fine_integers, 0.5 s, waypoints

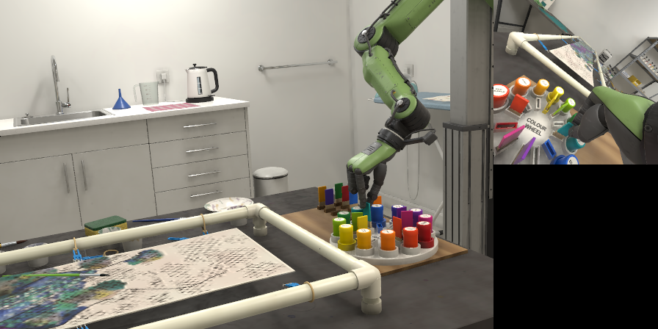R 243 -564 92, -8 -10 -99, 12 -99 9, 0, tips 15 38 125, 17 52 126, 6 44 66, -10 42 58. Base. Camera 1370 -1036 450, -96 18 -21, 20 98 -7
24279,-56388,9168,30392,1820,-1272,0,1501,3789,12471,1657,5157,12556,644,4396,6582,-994,4229,5794,0,0,0

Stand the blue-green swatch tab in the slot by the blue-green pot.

24355,-56338,8090,30574,1748,-1235,0,1853,6090,11512,1960,3344,11754,642,4503,6317,-993,4330,5646,3,0,2
